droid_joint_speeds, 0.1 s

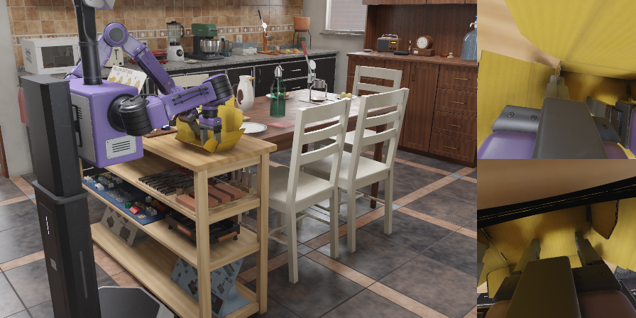R joints 104 16 68 82 -48 -88 86, 529 -26 15, 0 0 -100, 2 -100 0, 71. L joints 146 -8 19 110 -66 -17 88, 559 101 42, 53 -1 -85, -2 -100 0, 3. Torso joints 672. Base. Camera -640 -1480 571, 64 70 -32, 74 -68 -1

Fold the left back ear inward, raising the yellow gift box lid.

[0.38, 0.16, 0.15, 0.23, 0.30, -0.26, 0.07, 0.30, 0.07, -0.06, -0.03, 0.08, -0.05, 0.09, 0.07, 0.96, 0.005, -0.001, 0.000, -0.01]
